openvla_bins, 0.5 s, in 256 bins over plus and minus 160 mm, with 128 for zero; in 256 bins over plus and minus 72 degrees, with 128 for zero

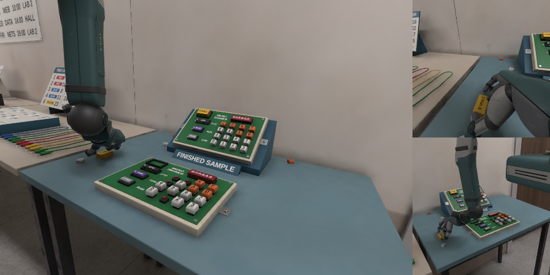R -339 44 668, -59 59 55, 53 -22 82, 35, tips 15 13 111, 15 81 112, 7 44 71. Base. Camera 272, 5 -96 -29

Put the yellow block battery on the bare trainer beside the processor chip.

129 119 125 128 128 128 99 128 128 129 128 128 128 128 128 129 128 128 128
